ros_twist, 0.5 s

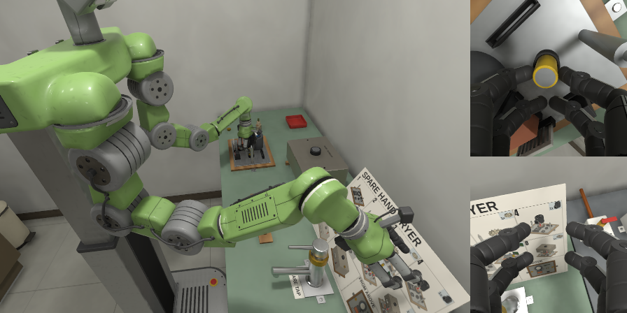R 624 -370 319, 68 -15 -71, -21 -98 0, 36, tips 19 -26 147, 18 26 147, -18 26 146, -18 -26 147. L 413 481 61, 2 1 -100, -65 -76 -2, 23, tips 19 16 145, 18 -23 146, -18 -9 144, -18 8 145. Base. Camera 313 -630 807, 2 82 -58, 99 -8 -8

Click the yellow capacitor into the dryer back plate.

right_twist: {linear: {x: 0.000, y: 0.000, z: 0.000}, angular: {x: 0.00, y: 0.00, z: 0.00}}
right_gripper: {position: 0.036}
right_thumb: {thumb_x: 0.000, thumb_y: 0.000, thumb_z: 0.000}
right_index: {index_x: 0.000, index_y: 0.000, index_z: 0.000}
right_middle: {middle_x: 0.000, middle_y: 0.000, middle_z: 0.000}
right_ring: {ring_x: 0.000, ring_y: 0.000, ring_z: 0.000}
left_twist: {linear: {x: 0.000, y: 0.000, z: 0.000}, angular: {x: 0.00, y: 0.00, z: 0.00}}
left_gripper: {position: 0.042}
left_thumb: {thumb_x: 0.000, thumb_y: 0.023, thumb_z: 0.004}
left_index: {index_x: 0.000, index_y: -0.019, index_z: 0.003}
left_middle: {middle_x: 0.000, middle_y: -0.032, middle_z: 0.004}
left_ring: {ring_x: 0.000, ring_y: 0.031, ring_z: 0.004}
cmd_vel: {linear: {x: 0.000, y: 0.000}, angular: {z: 0.000}}
